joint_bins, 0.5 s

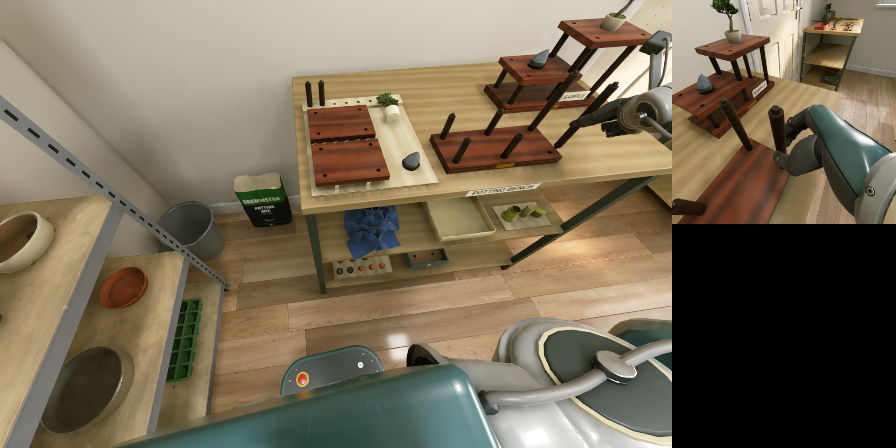R joints 61 96 -66 81 -122 44 -82, 499 -699 940, 61 6 -79, 12 -99 1, 12, tips 15 32 124, 23 59 126, 6 60 125, -10 43 56, -22 42 51. Torso joints 595. Base. Camera 119 -20 1302, 52 -10 -85, -20 -98 0

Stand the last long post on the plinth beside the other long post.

128 126 129 126 127 129 127 0 128 128 129 128 128 128 128 128 128 128 128 128 128 128 128 128 128 128 128
